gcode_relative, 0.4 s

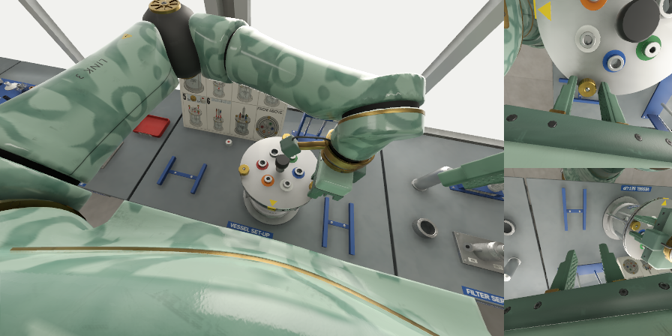R 294 -254 1163, 1 24 -97, -25 94 23, 34. L 294 -84 1036, 0 0 -100, 100 -10 0, 33. Base. Head 15 62. Camera 119 16 1385, 46 12 -88, 25 -97 0

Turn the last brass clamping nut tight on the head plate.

T2 G91 G1 X0.0 Y0.0 Z-0.5 A0.1 B0.1 C-1.7 S0.0
